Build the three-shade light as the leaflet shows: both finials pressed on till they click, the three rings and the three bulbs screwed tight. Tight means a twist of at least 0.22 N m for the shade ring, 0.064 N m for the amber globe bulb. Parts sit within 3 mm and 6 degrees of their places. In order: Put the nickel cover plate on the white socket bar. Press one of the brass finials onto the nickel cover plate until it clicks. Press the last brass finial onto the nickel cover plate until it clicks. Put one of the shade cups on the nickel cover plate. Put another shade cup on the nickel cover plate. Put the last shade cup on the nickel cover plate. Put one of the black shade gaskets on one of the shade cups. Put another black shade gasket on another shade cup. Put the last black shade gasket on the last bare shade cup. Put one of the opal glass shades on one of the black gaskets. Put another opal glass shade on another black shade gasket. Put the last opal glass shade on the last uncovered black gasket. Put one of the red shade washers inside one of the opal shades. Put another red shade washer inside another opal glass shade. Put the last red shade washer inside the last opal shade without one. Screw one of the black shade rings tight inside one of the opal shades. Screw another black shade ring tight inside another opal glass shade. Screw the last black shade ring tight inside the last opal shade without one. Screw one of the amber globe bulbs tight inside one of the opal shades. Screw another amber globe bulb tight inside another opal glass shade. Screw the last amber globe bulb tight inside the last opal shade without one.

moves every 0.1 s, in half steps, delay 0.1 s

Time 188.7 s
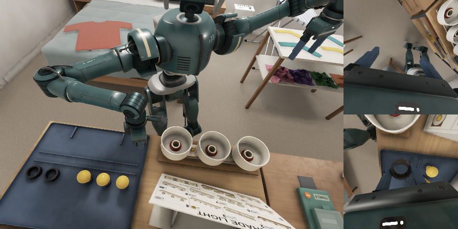C554 R480648324500600500529500404052e407600350 L631588392500600500412500453110e643567458

R610500492500428500500
R610498492500430500500
R610498494500430500500e603508430
R612500494500430498500e604504442
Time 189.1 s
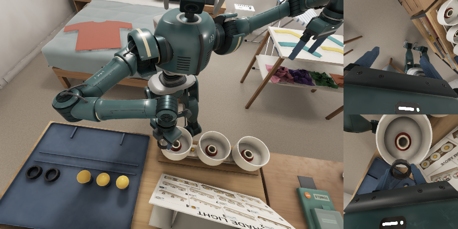C554 R507648322499600500578501438052e433605327 L631588392500600500412500453110e643567458

R610500492500430498500e605502452
R610500492500428500500
R610498494500428500500
R610498494500430500500
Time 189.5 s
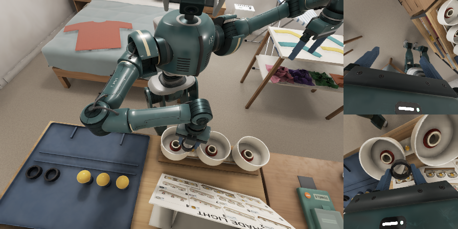C554 R528648321499600500598501480052e451606319 L631588392500600500412500453110e642568457

R610500494500430500500
R610500492500428498500
R610500492500428498500
R610500492498430498500
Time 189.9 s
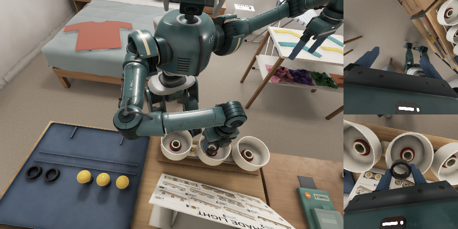C554 R551648319499600501595500532052e475605316 L631588392500600500412500453110e642567457

R610500492498432500500
R610500492500438500500
R610498490500450498500
R608498490500464498500
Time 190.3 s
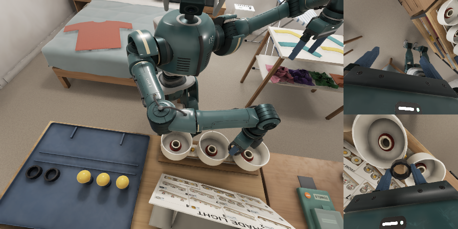C554 R578648318499600500566500575052e504602323 L631588392500600500412500453110e642567457

R598500491498480498500
R584502492498492498500
R560502494498498498500
R536504495
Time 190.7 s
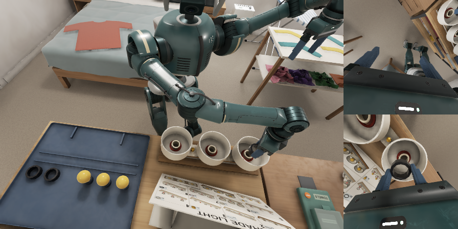C554 R594649317499600500558500581052e520600333 L631588392500600500412500453110e642567457

R518502495
hold
R500500498
hold
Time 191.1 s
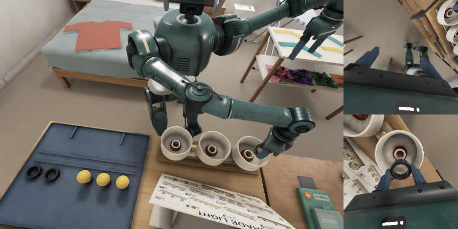C554 R598649317500600500558500581052e526599339 L631588392500600500412500453110e642567457

hold
R494514504
R487528511
R483542513
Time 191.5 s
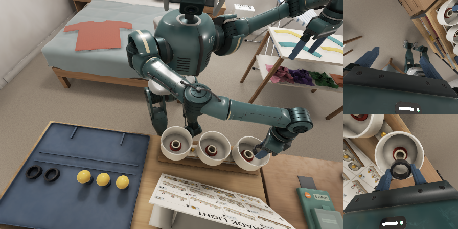C554 R597651317500600499559501581052e525600338 L631588392500600500412500453110e642567457

R483548513
R489544511
R494534504
R498528500
